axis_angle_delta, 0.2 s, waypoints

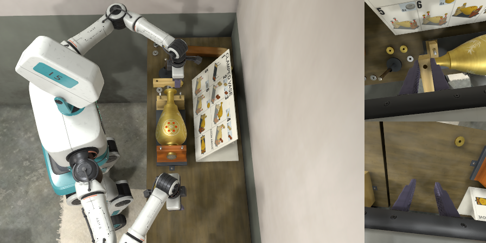R 344 -390 178, 18 -6 -98, 30 95 0, 46. L 510 119 188, 0 0 -100, -31 -95 0, 25. Base. Camera 199 -742 1769, 15 39 -91, 94 -34 2

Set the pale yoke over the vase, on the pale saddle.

right position: 0.0 0.0 0.0
left position: 0.2 -2.7 0.0; rotation: 0.17 -0.22 -0.96 0.3; gripper: 0.0
base: 0.0 0.0 0.0
